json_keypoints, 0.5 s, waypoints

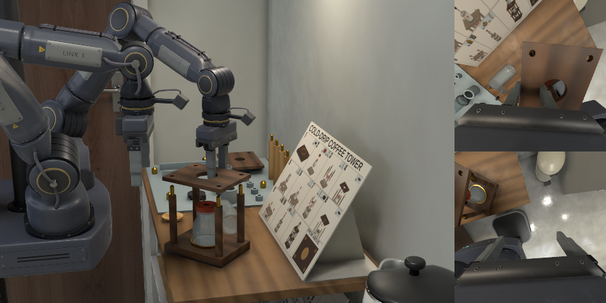R 241 -336 293, 0 0 -100, -20 -98 0, 110. L 441 -94 199, 0 1 -100, -70 -71 -1, 38. Base. Camera 172 -1631 712, 18 94 -28, 98 -19 -1
{"right": {"points": [241.6, -336.1, 412.9, 254.6, -272.1, 293.1, 228.3, -399.4, 292.7]}, "left": {"points": [440.1, -95.0, 318.7, 420.3, -114.9, 198.5, 460.8, -73.8, 198.9]}, "base": [0.0, 0.0, 0.000]}

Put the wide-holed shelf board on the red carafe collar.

{"right": {"points": [241.6, -336.2, 412.8, 254.6, -272.2, 293.0, 228.3, -399.6, 292.7]}, "left": {"points": [440.5, -93.4, 315.3, 423.6, -111.0, 195.3, 457.8, -76.3, 195.3]}}
